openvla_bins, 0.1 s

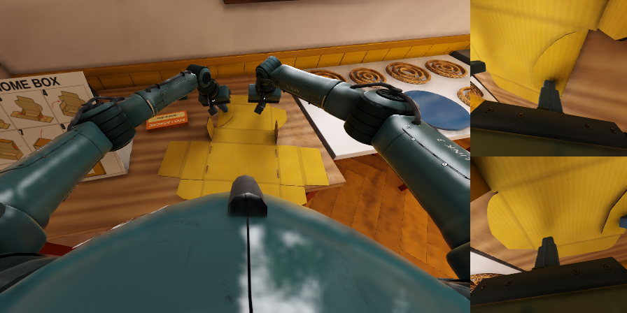R 106 -199 696, 4 23 97, -100 -5 5, 0. L -43 -200 717, 34 23 91, -94 2 34, 0. Base. Head 3 55. Camera 490, 0 -58 -81

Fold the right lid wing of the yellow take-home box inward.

148 129 127 128 130 128 0 128 128 128 128 128 128 1 128 128 128 128 128
